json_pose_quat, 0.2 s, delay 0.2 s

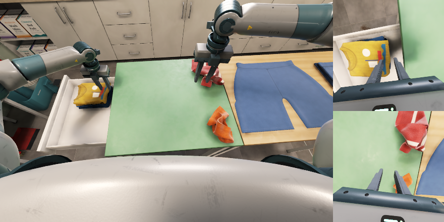R 521 -164 998, 0 4 -100, -2 -100 -4, 42. L 611 383 813, 0 7 -100, 6 -100 -7, 40. Base. Head 0 63. Camera 119 1 1468, 45 0 -89, 0 -100 0
{"right": {"position": [0.521, -0.164, 0.998], "rotation": [0.018, -1.000, 0.009, 0.000], "gripper": 0.042}, "left": {"position": [0.611, 0.383, 0.813], "rotation": [0.034, -0.999, -0.031, -0.001], "gripper": 0.040}, "base": [0.000, 0.000, 0.000], "head": [-0.001, 1.101]}

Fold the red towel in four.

{"right": {"position": [0.537, -0.190, 0.998], "rotation": [0.064, -0.998, 0.024, 0.008]}, "left": {"position": [0.610, 0.383, 0.849], "rotation": [0.033, -0.999, -0.031, 0.000]}}
